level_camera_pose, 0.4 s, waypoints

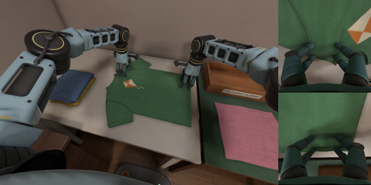R 259 457 435, 0 100 0, 27 0 96, 49, tips 19 -33 131, 19 33 131, -19 33 131, -19 -32 131. L -88 458 530, 0 100 0, -27 0 -96, 49, tips 19 33 131, 19 -32 131, -19 -32 131, -19 33 131. Base. Head 14 52. Camera 474, 0 78 62, 100 0 0
R565614359500600500527500596049t500500500i500500500m500500500r500500500 L478614383500600500473500404049t500500500i500500500m500500500r500500500 B500500500 E500500

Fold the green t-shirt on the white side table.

R565615359500600500527500596013t500515497i500479496m500480496r500520496 L478615383500600500473500404007t500483497i500524494m500524494r500476495 B499500500 E501500
